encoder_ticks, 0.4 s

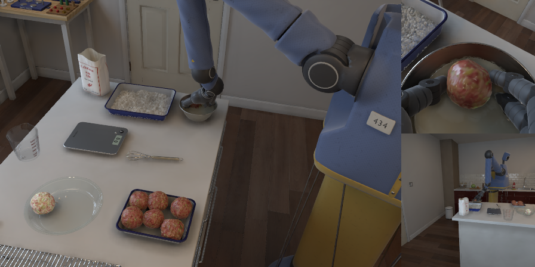R joints -8 119 -88 134 -26 -47 -38, -91 -792 947, -38 -53 -76, -82 58 0, 53, tips 0 -38 177, 15 38 178, -15 38 178. Torso joints 805. Base. Camera 1088 -60 1890, -67 -40 -62, -55 83 6
1960,3397,1045,3575,1751,1518,1619,53,0,-38,177,15,38,178,-15,38,178,805,0,0,2048

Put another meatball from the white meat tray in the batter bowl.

2042,3488,861,3519,2089,1826,1340,38,0,-33,176,15,36,178,-15,35,178,806,0,0,2048
